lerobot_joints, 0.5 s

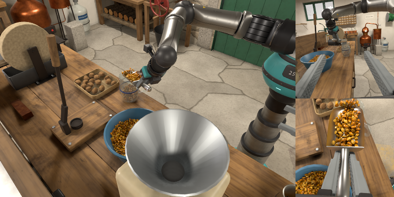R joints 112 64 -119 97 -109 100 144, 397 -446 188, -5 -56 -83, -92 35 -18, 17. L joints -13 17 14 133 -69 79 -57, 259 48 240, 13 -99 7, -99 -13 1, 80. Torso joints 286. Camera 872 42 723, -54 -52 -67, -68 73 -1
{"right_j1.pos": 111.9, "right_j2.pos": 63.6, "right_j3.pos": -119.1, "right_j4.pos": 97.4, "right_j5.pos": -109.2, "right_j6.pos": 100.0, "right_j7.pos": 144.2, "right_grip.pos": 21, "left_j1.pos": -12.7, "left_j2.pos": 17.5, "left_j3.pos": 14.0, "left_j4.pos": 133.2, "left_j5.pos": -68.6, "left_j6.pos": 79.2, "left_j7.pos": -57.3, "left_grip.pos": 100, "t1.pos": 285.8}

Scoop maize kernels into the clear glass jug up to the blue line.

{"right_j1.pos": 113.9, "right_j2.pos": 68.6, "right_j3.pos": -111.9, "right_j4.pos": 84.1, "right_j5.pos": -97.8, "right_j6.pos": 95.4, "right_j7.pos": 136.7, "right_grip.pos": 0, "left_j1.pos": -12.7, "left_j2.pos": 17.5, "left_j3.pos": 14.0, "left_j4.pos": 133.2, "left_j5.pos": -68.6, "left_j6.pos": 79.2, "left_j7.pos": -57.3, "left_grip.pos": 100, "t1.pos": 285.8}
